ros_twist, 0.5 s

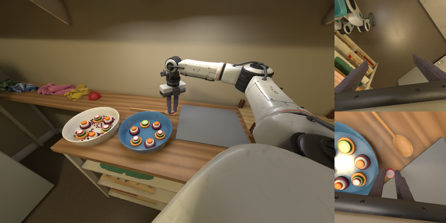R 492 -434 941, 0 0 -100, -27 -96 0, 27. L 304 447 1235, 0 0 -100, 0 100 0, 128. Base. Head -43 38. Camera 133 -59 1338, 58 -54 -61, -68 -73 0

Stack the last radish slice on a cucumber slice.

right_twist: {linear: {x: 0.123, y: 0.192, z: -0.002}, angular: {x: 0.00, y: 0.01, z: 0.02}}
right_gripper: {position: 0.025}
left_twist: {linear: {x: 0.000, y: 0.000, z: 0.000}, angular: {x: 0.00, y: 0.00, z: 0.00}}
left_gripper: {position: 0.128}
cmd_vel: {linear: {x: 0.000, y: 0.000}, angular: {z: 0.000}}
head: {pan: 0.00, tilt: 0.00}
